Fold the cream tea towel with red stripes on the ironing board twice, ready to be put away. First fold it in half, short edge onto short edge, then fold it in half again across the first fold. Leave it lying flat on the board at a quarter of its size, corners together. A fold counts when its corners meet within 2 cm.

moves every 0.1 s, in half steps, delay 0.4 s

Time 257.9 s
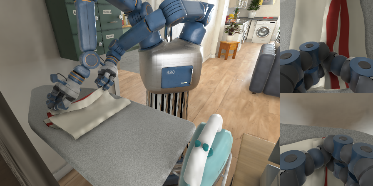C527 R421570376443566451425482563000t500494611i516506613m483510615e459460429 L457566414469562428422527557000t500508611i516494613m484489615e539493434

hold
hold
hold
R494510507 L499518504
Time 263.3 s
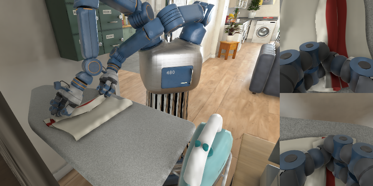C527 R421579375443566451425482563000t500494611i516506613m483510615e457469425 L453579416470562428422528556000t500508611i516494612m484490615e533504440

hold
hold
hold
hold
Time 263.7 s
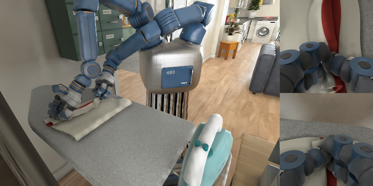C527 R419580373443566451425482563000t500494611i516506613m483510615e457471424 L449581413470562428422528556000t500508611i516494612m484490615e531507442

hold
hold
L500500500
hold
L500500500
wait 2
R498500506 L502500499
R495500509 L503500497
R495500511 L503498497
R495498509 L503498497
L502500499
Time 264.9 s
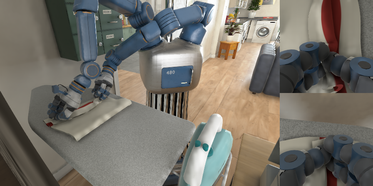C527 R419580373443566451425482563000t500494611i516506613m483510615e457471424 L449581413470562428422527556000t500508611i516494612m484490615e531507442

L502500501
R500500500
hold
hold
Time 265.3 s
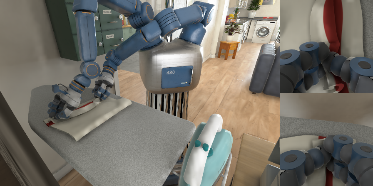C527 R418580375443566451425482563000t500494611i516506613m483510615e456471425 L450581412470562428422527556000t500508611i516494612m484490615e532507441

R497498503
R493500504
R495500505
hold
hold
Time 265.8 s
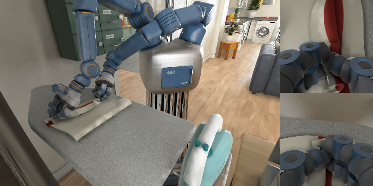C527 R418580375443566451425482563000t500494611i516506613m483510615e456471425 L450581412470562428422527556000t500508611i516494612m484490615e532507441

hold
R500498500t500502498i500500499m502495496 Lt500498499i500499500m501504497
R498496499t500490503i500511503m502506501 L499496502t500510503i500488503m501493501
R498490501t500476505i500522504m502516502 L498490501t500519504i500477505m501483502
R497482503t500474505i499524504m502520502 L495482505t500526504i500475504m501480502
